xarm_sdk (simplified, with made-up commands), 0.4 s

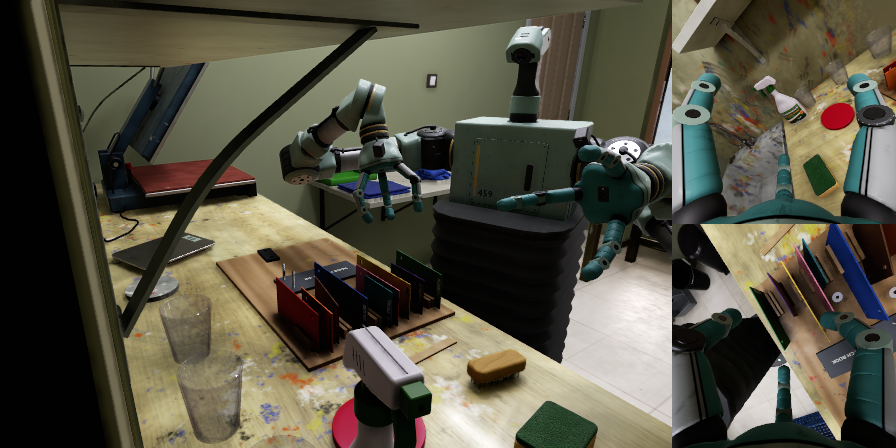R 388 -137 185, 16 38 -91, 11 -92 -37, 95, tips 0 -60 147, 46 27 147, -46 27 147. L 541 198 287, 91 -40 -8, -41 -90 -16, 142, tips 0 82 147, 71 -41 147, -71 -41 147. Base. Camera 1116 298 445, -74 -59 -32, -62 78 -1
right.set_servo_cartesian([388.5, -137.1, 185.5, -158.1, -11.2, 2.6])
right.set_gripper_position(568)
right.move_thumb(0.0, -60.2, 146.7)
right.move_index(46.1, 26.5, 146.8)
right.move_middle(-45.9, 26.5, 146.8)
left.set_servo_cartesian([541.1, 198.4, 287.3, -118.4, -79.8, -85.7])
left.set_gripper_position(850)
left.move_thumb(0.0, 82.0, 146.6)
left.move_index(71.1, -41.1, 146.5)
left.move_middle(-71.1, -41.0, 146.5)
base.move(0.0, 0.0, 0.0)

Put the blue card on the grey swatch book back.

right.set_servo_cartesian([412.3, -143.6, 172.1, -154.3, 1.6, -10.1])
right.set_gripper_position(384)
right.move_thumb(0.0, -46.6, 146.8)
right.move_index(30.0, 17.2, 146.9)
right.move_middle(-29.7, 17.2, 146.8)
left.set_servo_cartesian([540.9, 198.4, 287.1, -117.7, -79.8, -86.3])
base.move(0.1, 0.1, 0.0)
